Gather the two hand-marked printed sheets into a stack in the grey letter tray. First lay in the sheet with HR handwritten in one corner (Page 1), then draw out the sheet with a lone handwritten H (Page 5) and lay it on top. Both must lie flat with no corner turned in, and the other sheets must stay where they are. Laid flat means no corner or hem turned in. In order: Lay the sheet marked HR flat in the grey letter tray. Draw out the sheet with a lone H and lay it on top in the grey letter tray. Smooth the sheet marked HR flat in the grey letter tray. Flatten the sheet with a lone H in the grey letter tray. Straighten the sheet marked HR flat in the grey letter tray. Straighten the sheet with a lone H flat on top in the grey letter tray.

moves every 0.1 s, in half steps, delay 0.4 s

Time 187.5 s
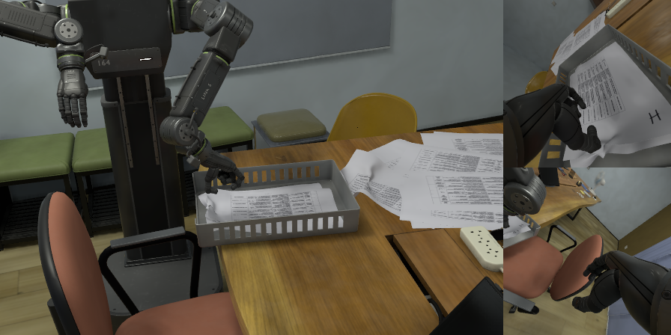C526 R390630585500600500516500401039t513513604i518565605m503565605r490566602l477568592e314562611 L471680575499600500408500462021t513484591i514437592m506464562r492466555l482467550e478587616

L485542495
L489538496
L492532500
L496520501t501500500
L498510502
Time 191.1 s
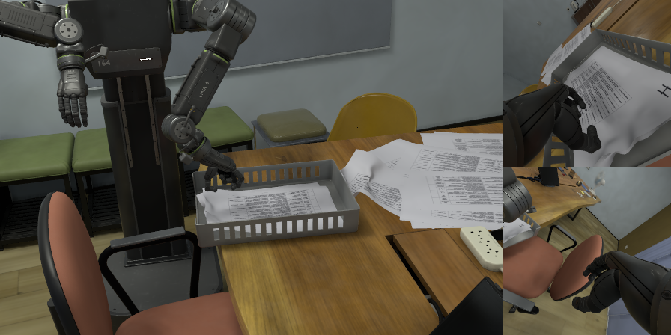C526 R390630585500600500516500401039t513513604i518565605m503565605r490566602l477568592e314562611 L471682581500600500401500484020t513484591i514438592m506464562r492466555l482467550e480584617

L488536501e489540496
L490532500e491536498
L492528500e498538500
Le502530502
hold
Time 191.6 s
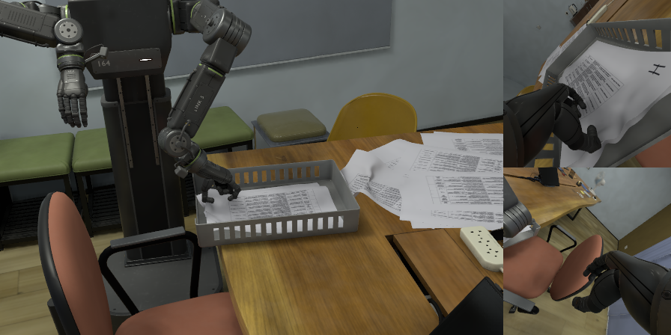C526 R390630585500600500516500401039t513513604i518565605m503565605r490566602l477568592e314562611 L468690581502600501401502486020t513484591i514438592m506464562r492466555l482467550e477591615

L500506502
hold
Lt501500501
hold
L500502502
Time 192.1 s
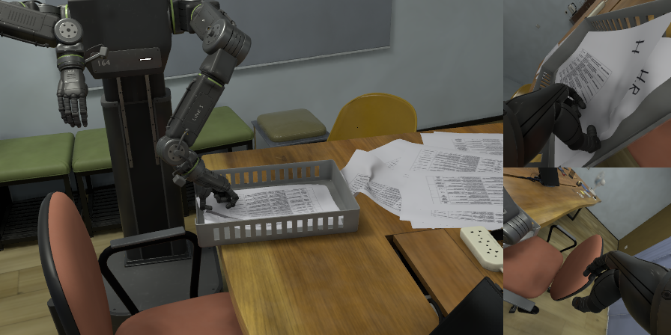C526 R390630585500600500516500401039t513513604i518565605m503565605r490566602l477568592e314562611 L467695581502600501401502486020t513483590i514438592m506464562r492466555l482467550e477597615

L500494502
L500482502
L500472502
L500462502498500502500
L501454504499504506500
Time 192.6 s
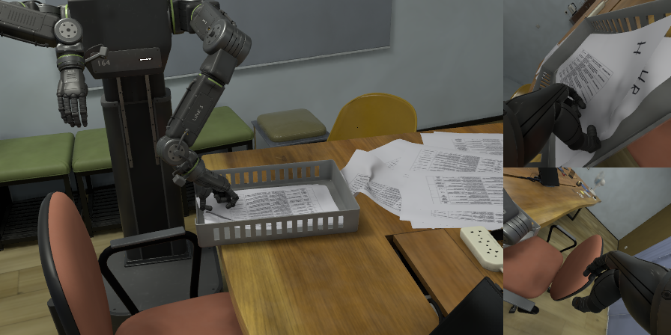C526 R390630585501600500516500401039t513513604i518565605m503565605r490566602l477568592e314562611 L467695581502600500401502486020t513483590i514438592m506464562r492466555l482467550e477597615

L502444502498506511500e529452512
L502436502499510515500e532442516
L502430502499510516500
L503434503499510516500
L501444504499508515500
